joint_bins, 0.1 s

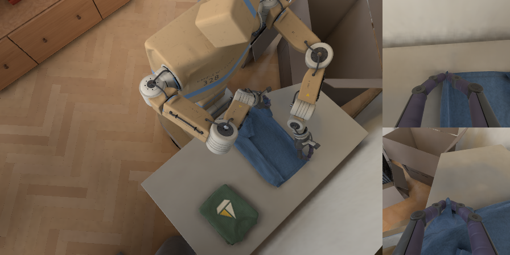R joints 100 -7 -113 111 -30 -31 -147, 294 143 808, 21 66 -72, 95 -30 1, 0, tips 0 -7 147, 0 10 148. L joints 95 3 -121 70 -45 -28 -114, 611 105 766, 67 -2 -74, -2 -100 0, 0, tips 0 8 147, 0 -8 149. Torso joints 388. Base. Camera 419 -417 1941, -22 17 -96, 65 76 -2

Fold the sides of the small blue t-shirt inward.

133 134 129 135 125 131 131 0 128 129 128 128 127 127 129 127 128 128 129 128 127 0 128 128 128 128 128 128 128 128 128 128
